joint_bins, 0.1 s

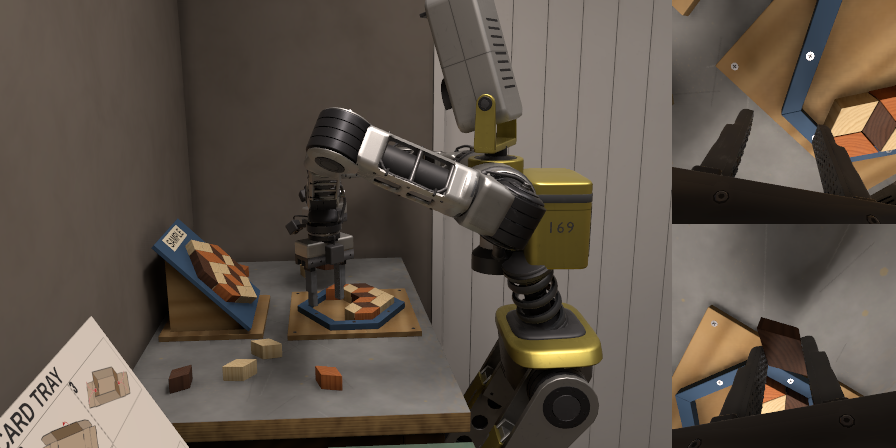R joints 84 64 -82 115 -91 94 -93, 393 -271 94, -1 0 -100, -60 -80 0, 32. L joints 117 10 -120 105 -67 62 32, 368 5 83, -1 0 -100, -77 -64 1, 54. Torso joints 382. Base. Camera 240 1313 538, 8 -97 -23, -100 -8 -2

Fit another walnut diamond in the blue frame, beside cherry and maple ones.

128 119 128 132 129 131 148 66 126 136 125 123 128 130 119 124 128 128 128 128
